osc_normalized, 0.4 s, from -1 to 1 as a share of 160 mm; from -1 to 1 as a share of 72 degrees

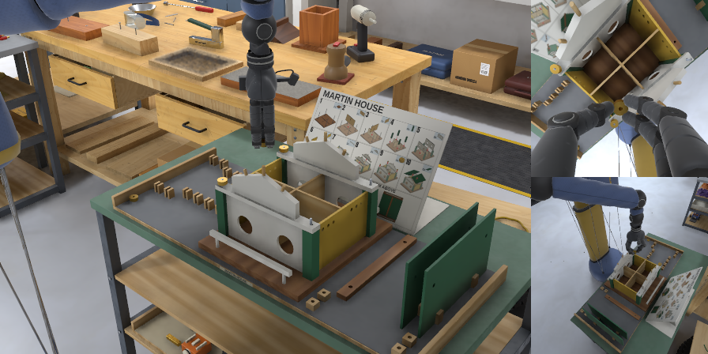R 685 -274 302, 0 0 -100, -67 -74 0, 13, tips 0 -20 176, 15 16 177, -15 15 178. Base. Camera -241 -1312 968, 58 65 -49, 73 -68 -3

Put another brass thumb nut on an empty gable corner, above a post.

[-0.128, -0.559, 0.098, -0.002, -0.002, 0.088, 1.00, 0.000, 0.000, 0.000, 0.000, 0.000, 0.000, 0.000, 0.000, 0.000, 0.000, 0.000, 0.000]
